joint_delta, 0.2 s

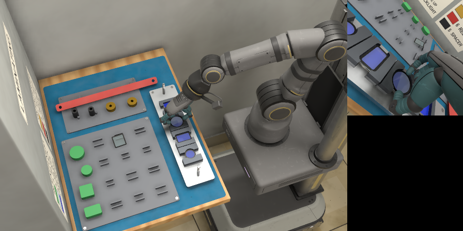R joints 13 -29 -1 139 14 34 -22, 366 -36 842, 0 0 -100, 100 -1 0, 22, tips 14 15 91, 14 63 91, 6 37 54. Torso joints 338. Base. Camera 614 655 1980, -18 -52 -83, -94 33 0

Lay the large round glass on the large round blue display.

R500500500500500500500503t499497500i500501500m500500500 B500500500
